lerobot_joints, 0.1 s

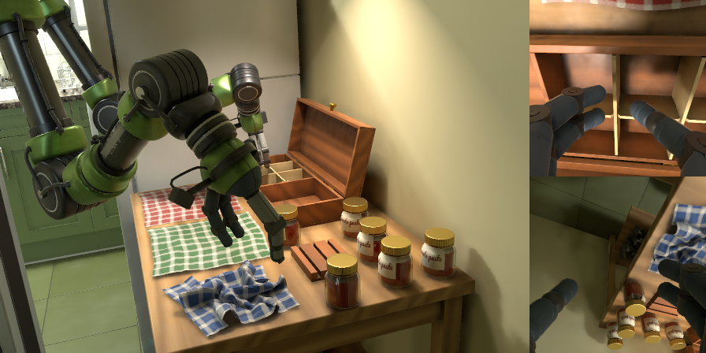R joints 55 13 117 6 -87 -166, 396 -595 209, 21 11 -97, -47 88 0, 72, tips 0 -45 145, 12 44 147, -12 44 147. L joints -19 18 89 -38 -106 -82, 582 107 92, 14 -8 -99, 7 99 -7, 21, tips 0 20 145, 12 -19 146, -12 -18 147. Torso joints 656. Base. Camera 267 -1223 522, 22 92 -33, 96 -26 -7
{"right_j1.pos": 55.3, "right_j2.pos": 12.5, "right_j3.pos": 116.7, "right_j4.pos": 6.3, "right_j5.pos": -87.4, "right_j6.pos": -166.1, "right_grip.pos": 57, "right_thumb_x.pos": 0.0, "right_thumb_y.pos": -45.1, "right_thumb_z.pos": 145.3, "right_index_x.pos": 11.5, "right_index_y.pos": 43.9, "right_index_z.pos": 146.7, "right_middle_x.pos": -11.5, "right_middle_y.pos": 43.9, "right_middle_z.pos": 146.7, "left_j1.pos": -19.5, "left_j2.pos": 18.3, "left_j3.pos": 88.8, "left_j4.pos": -38.1, "left_j5.pos": -106.4, "left_j6.pos": -82.4, "left_grip.pos": 17, "left_thumb_x.pos": 0.0, "left_thumb_y.pos": 19.9, "left_thumb_z.pos": 145.4, "left_index_x.pos": 11.5, "left_index_y.pos": -18.8, "left_index_z.pos": 146.5, "left_middle_x.pos": -11.5, "left_middle_y.pos": -18.5, "left_middle_z.pos": 146.6, "t1.pos": 656.1, "forward.pos": 0.0, "left.pos": 0.0, "turn_left.pos": 0.0}

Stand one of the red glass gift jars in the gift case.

{"right_j1.pos": 48.1, "right_j2.pos": 8.5, "right_j3.pos": 120.8, "right_j4.pos": 1.6, "right_j5.pos": -87.2, "right_j6.pos": -163.4, "right_grip.pos": 56, "right_thumb_x.pos": 0.0, "right_thumb_y.pos": -44.7, "right_thumb_z.pos": 145.4, "right_index_x.pos": 11.5, "right_index_y.pos": 43.9, "right_index_z.pos": 146.7, "right_middle_x.pos": -11.5, "right_middle_y.pos": 43.9, "right_middle_z.pos": 146.7, "left_j1.pos": -20.1, "left_j2.pos": 14.7, "left_j3.pos": 94.5, "left_j4.pos": -40.4, "left_j5.pos": -103.0, "left_j6.pos": -90.8, "left_grip.pos": 20, "left_thumb_x.pos": 0.0, "left_thumb_y.pos": 22.4, "left_thumb_z.pos": 145.3, "left_index_x.pos": 11.5, "left_index_y.pos": -20.0, "left_index_z.pos": 146.4, "left_middle_x.pos": -11.5, "left_middle_y.pos": -20.3, "left_middle_z.pos": 146.6, "t1.pos": 656.1, "forward.pos": 0.0, "left.pos": 0.0, "turn_left.pos": 0.0}
